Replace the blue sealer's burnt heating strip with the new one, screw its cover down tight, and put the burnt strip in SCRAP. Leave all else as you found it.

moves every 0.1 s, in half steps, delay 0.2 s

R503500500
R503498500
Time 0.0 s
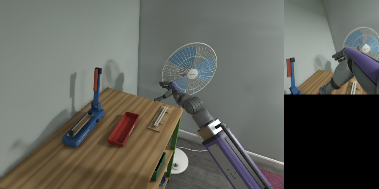C534 R527651482419545538525468591093t515490622i521603619m504605623r487605619l472601598e581651421

R503492500e470496504
R504484499
R504474502e472480507
R504466502e472472507
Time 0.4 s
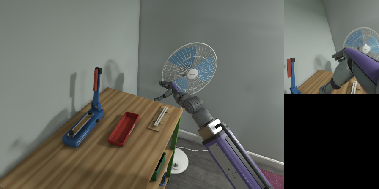C534 R527649482419545538525468591093t515490622i521603619m504605623r487605619l472601598e581651420

R504456502e471464508
R504456499e471462505
R503454500e471460505
R503464500e468468505
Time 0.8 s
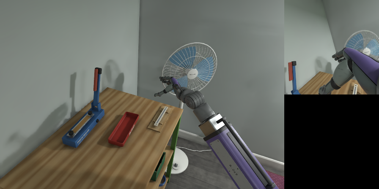C534 R527642482419545538525468591093t515490622i521603619m504605623r487605619l472601598e581644421

R504464502e471468505
R504464502e471468505
R504464502e468468505
R504460499e470466504
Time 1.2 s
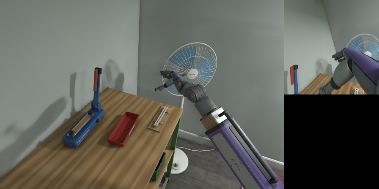C534 R527633482419545538525468591093t515490622i521603619m504605623r487605619l472601598e581635421

R504460499e468464505
R503458500e468462505
R504454502e468458505
R504452502e467458506
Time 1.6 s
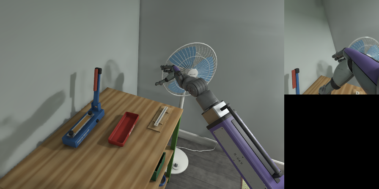C534 R527625482419545538525468591093t515490622i521603619m504605623r487605619l472601598e581627420

R506452501e468458505
R503456500e467462506
R503456500e469460507
R504456502e467460506
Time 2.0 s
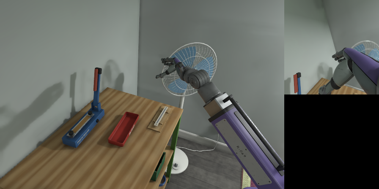C534 R527616482419545538525468591093t515490622i521603619m504605623r487605619l472601598e581618421

R506456501e468460505
R506452501e465456505
R504450502e467456506
R504462502e464466506
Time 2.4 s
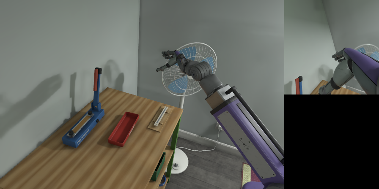C534 R527606482419545538525468591093t515490622i521603619m504605623r487605619l472601598e581608420

R503466500e467470506
R504460499e465466505
R506458501e467464506
R506462501e464466506
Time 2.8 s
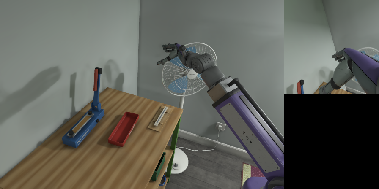C534 R527598482419545538525468591093t515490622i521603619m504605623r487605619l472601598e581600420

R504460502e465464508
R504454502e465458508
R504450502e465456508
R506462501e464466506
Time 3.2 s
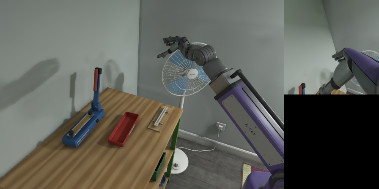C534 R527589482419545538525468591093t515490622i521603619m504605623r487605619l472601598e581591420

R506468501e464470506
R506470501e464472506
R504474502e465478508
R504484502e462488507
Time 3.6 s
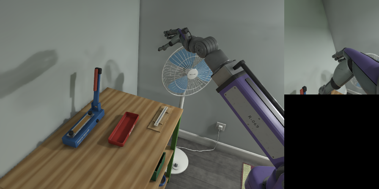C534 R527581482419545538525468591093t515490622i521603619m504605623r487605619l472601598e582583420

hold
hold
hold
hold
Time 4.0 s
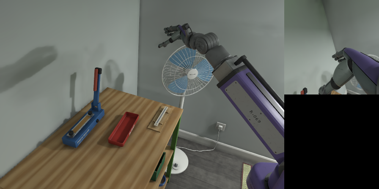C534 R527578482419545538525468591093t515490622i521603619m504605623r487605619l472601598e582579420

R506498501
hold
B502499500
B511496500
B524492500
B536488500
